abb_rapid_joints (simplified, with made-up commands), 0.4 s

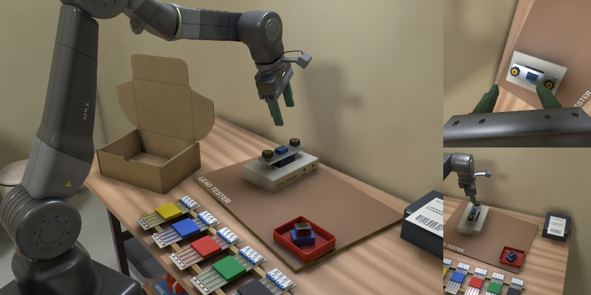R joints 17 31 70 -3 61 70, 609 -245 188, 29 -13 -95, -96 -8 -28, 70. Torso joints 343. Camera -302 -662 573, 75 50 -43, 54 -84 -5
MoveAbsJ [16.9,31.5,69.8,-2.6,60.5,70.5], v10, fine, tool0;
g_MoveTo 69.8;
Set_torso [343.5];

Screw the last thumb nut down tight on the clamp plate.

MoveAbsJ [16.4,26.3,76.0,-4.0,53.2,71.8], v80, fine, tool0;
